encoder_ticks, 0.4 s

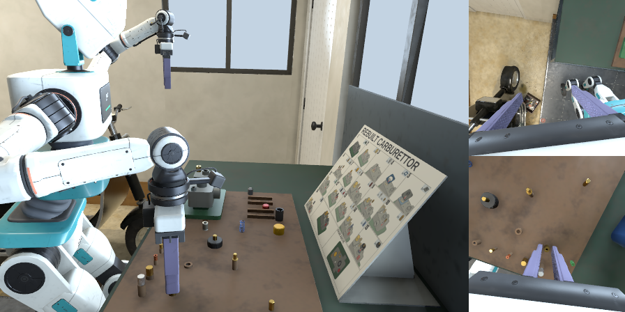R joints 123 103 -117 112 -95 97 12, 307 -514 42, 0 0 -100, -4 -100 0, 25. L joints 169 66 -136 98 -59 115 -153, 336 414 318, 0 0 -100, 0 -100 0, 128. Torso joints 299. Base. Camera 293 -1062 455, 21 93 -29, 98 -22 2
3446,3223,711,3321,969,3151,2188,25,3975,2794,499,3159,1378,3360,303,128,299,0,0,2048

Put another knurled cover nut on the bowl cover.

3438,3224,704,3323,964,3137,2189,20,3975,2795,499,3159,1378,3360,303,128,299,0,0,2048
